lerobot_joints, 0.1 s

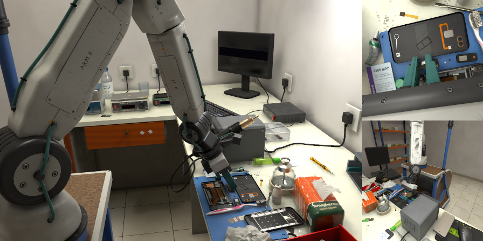R joints -35 33 129 69 -17 -38, 704 222 19, 48 1 -88, 2 -100 0, 12. Camera 479 -595 547, 9 93 -35, 99 -11 -4
{"j1.pos": -34.7, "j2.pos": 32.6, "j3.pos": 129.2, "j4.pos": 69.2, "j5.pos": -16.7, "j6.pos": -38.1, "grip.pos": 11}

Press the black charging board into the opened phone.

{"j1.pos": -34.7, "j2.pos": 32.6, "j3.pos": 129.1, "j4.pos": 69.1, "j5.pos": -16.7, "j6.pos": -38.0, "grip.pos": 0}
